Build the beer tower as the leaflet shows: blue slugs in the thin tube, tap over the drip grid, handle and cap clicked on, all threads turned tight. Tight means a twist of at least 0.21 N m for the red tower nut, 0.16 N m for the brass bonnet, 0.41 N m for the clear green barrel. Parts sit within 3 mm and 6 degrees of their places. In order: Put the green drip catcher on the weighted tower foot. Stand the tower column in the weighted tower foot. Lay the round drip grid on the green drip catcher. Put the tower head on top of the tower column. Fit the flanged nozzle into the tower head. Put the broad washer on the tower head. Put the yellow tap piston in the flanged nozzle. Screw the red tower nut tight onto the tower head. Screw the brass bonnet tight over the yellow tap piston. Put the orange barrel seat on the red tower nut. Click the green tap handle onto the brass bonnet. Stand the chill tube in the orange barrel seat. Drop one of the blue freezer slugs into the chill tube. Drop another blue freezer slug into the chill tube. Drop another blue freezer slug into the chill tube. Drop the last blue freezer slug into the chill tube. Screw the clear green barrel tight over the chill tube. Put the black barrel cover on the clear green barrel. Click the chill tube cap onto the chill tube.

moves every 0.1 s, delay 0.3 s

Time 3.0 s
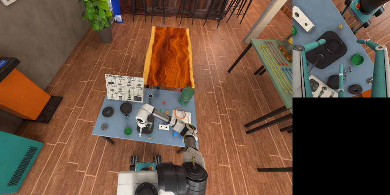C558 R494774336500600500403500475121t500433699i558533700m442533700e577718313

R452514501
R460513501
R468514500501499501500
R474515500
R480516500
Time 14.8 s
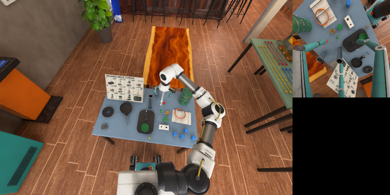C558 R536715385500600500405500470117t500435699i556533700m444533700e600661327

R519473520
R513481514
R507489507
hold
hold
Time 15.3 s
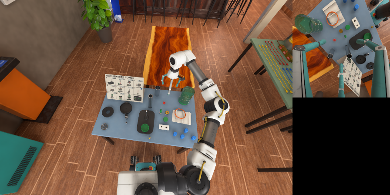C558 R549697399500600499405499470117t500435699i556533700m444533700e597648327

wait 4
R498498498
hold
hold
hold
R499499499
R499502499
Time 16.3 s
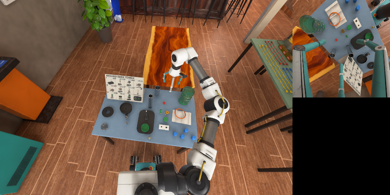C558 R551695401500600500405500470117t500435699i556533700m444533700e596646328

R499508499e501510501
R499516499e502518501
R499523499e502527502
R499528499e502532503
R499532499e503535503
R499534499e504534503
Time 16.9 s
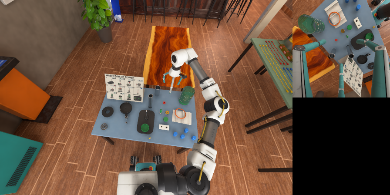C558 R551696400500600500405500470117t500435699i556533700m444533700e597647328

R499531499e503533504
R499530499e503533504
R499524499e503529504
R499525498499500500500e503529504
R499524499e503529505
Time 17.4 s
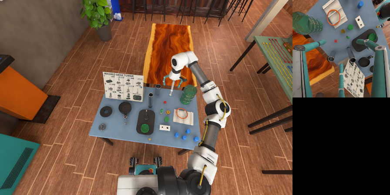C558 R551698395500600500405500470117t500435699i556533700m444533700e598648323

R498526499e503531505
R499524499e504530505
R499524498e505530505
R499524498e506531505
R499526499e506532506
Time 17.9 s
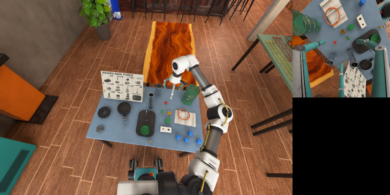C558 R551699387500600499405500470117t500435699i556533700m444533700e600651317

R499524499e506532506
R499519498e505531507
R499512498501500500500e505526506
R499506498e503517504
R499500498
